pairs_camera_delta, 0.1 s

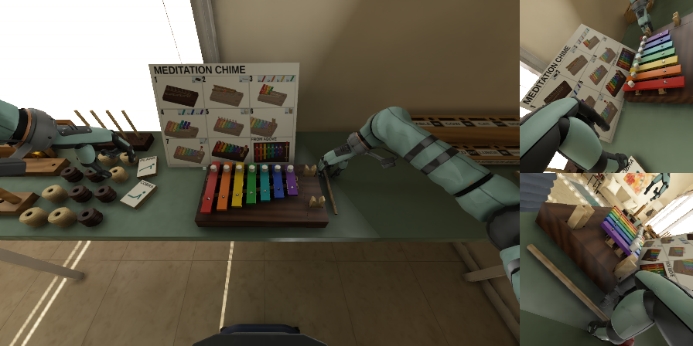R 210 7 566, 0 65 76, -100 -1 1, 13, tips 13 21 105, 13 57 106, 5 37 62. L -298 -15 384, 0 64 77, -57 63 -53, 24, tips 12 -14 104, 12 -65 105, 6 -37 62. Base. Head 0 34. Camera 1235, 0 -64 -77

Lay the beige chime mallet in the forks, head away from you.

R: position x=+0 y=+1 z=+2 rotation rx=+0.1 ry=+0.0 rz=+0.0 grip=+1 thumb thumb_x=+0 thumb_y=+0 thumb_z=+0 index index_x=+0 index_y=+0 index_z=+0 middle middle_x=+0 middle_y=+0 middle_z=+0 | L: position x=+0 y=+0 z=+0 grip=+1 thumb thumb_x=+0 thumb_y=+0 thumb_z=+0 index index_x=+0 index_y=+0 index_z=+0 middle middle_x=+0 middle_y=+0 middle_z=-1 | base forward=+0 left=+0 turn_left=+0.0 | head pan=+0.1 tilt=+0.0
